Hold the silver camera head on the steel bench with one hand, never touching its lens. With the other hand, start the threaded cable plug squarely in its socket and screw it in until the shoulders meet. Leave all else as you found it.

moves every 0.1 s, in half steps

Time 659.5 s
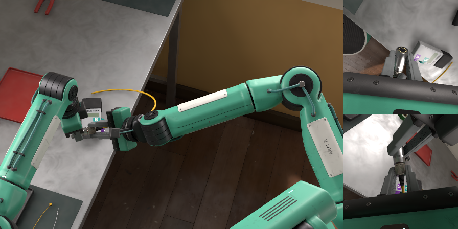C555 R456805450418550528480429567020e591751448 L448806446510599503470500596022e415771357

R502500497449500486500e499512504
R503498500449502486500e502562526
R503500500445500484500
R504500498437500483500
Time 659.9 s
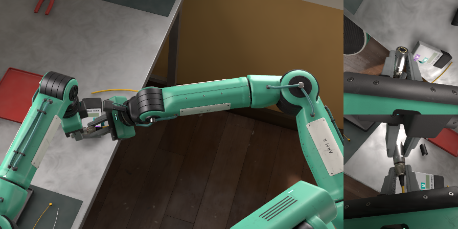C555 R456805450425566505474463589020e591759451 L448805446510599504470499596022e415770357

R503498495424500479500
R503498495418500477500
R503498495418500477500
R503498495435502481500
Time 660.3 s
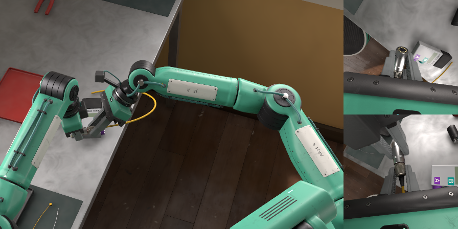C555 R457805448438567460472529591020e583776451 L448805446509600504471499596022e415770357

R502496497458502487500
R504496498470502491500
R504496498471502492500
R503498500471502492500
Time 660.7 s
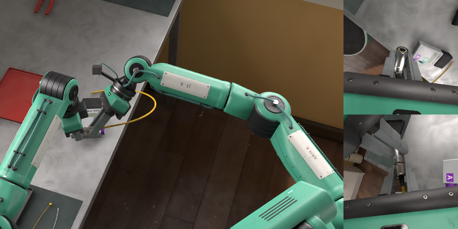C555 R457805448443560444475552582020e577781449 L448805445509599503471500596022e415770357

R503498500473502493500
R503496500477502494500
R503496500482502495500
R503496500483502496500
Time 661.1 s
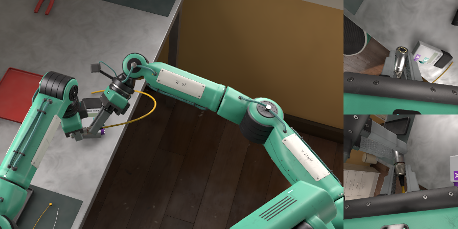C555 R457805448446553435478566572020e573785446 L448805446510599503471500596022e415770357

R503498500483502496500
R503498500485502494500
R503498500485502494513
R503496500488502496500
